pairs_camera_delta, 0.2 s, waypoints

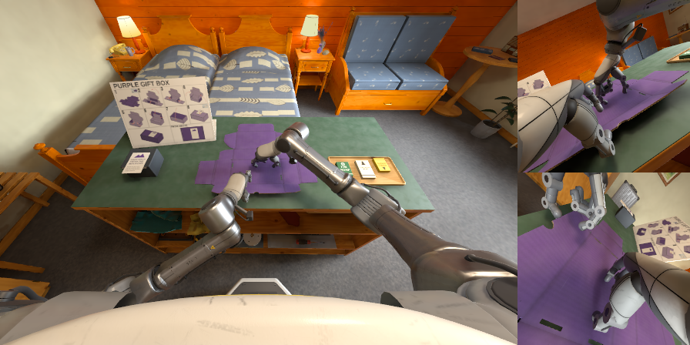R 29 -29 796, 2 48 88, -100 -5 5, 42, tips 12 11 131, 16 92 131, 7 47 80, -10 44 71. L -38 61 691, 26 24 94, -12 97 -21, 24, tips 15 -22 122, 17 -79 123, 7 -47 80, -11 -43 71. Base. Head 0 52. Camera 629, 0 -61 -79

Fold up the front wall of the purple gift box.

R: position x=+1 y=+12 z=+14 rotation rx=-0.9 ry=+2.3 rz=-0.8 grip=+6 thumb thumb_x=+0 thumb_y=+0 thumb_z=+0 index index_x=+3 index_y=+12 index_z=+1 middle middle_x=+0 middle_y=+0 middle_z=+0 ring ring_x=+0 ring_y=-1 ring_z=+0 | L: position x=+0 y=-10 z=+0 rotation rx=+1.9 ry=-0.7 rz=-0.1 grip=-15 thumb thumb_x=+2 thumb_y=-11 thumb_z=-2 index index_x=+0 index_y=+0 index_z=+0 middle middle_x=+1 middle_y=+0 middle_z=+0 ring ring_x=+0 ring_y=+0 ring_z=+0 | base forward=+0 left=+0 turn_left=+0.0
